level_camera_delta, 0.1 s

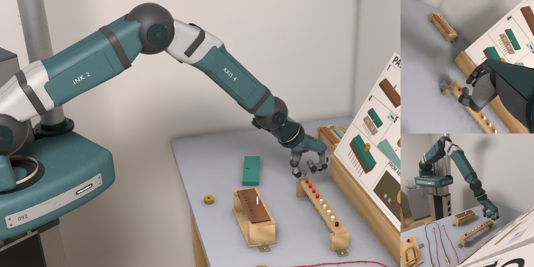R 225 768 1280, 1 100 0, 92 -1 40, 5, tips 18 33 106, 18 61 108, 6 44 74. Base. Camera 837, -3 44 90, 100 6 0

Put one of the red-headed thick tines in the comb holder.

R498509500500500500501t500500500i500501500m500499500 B500500500
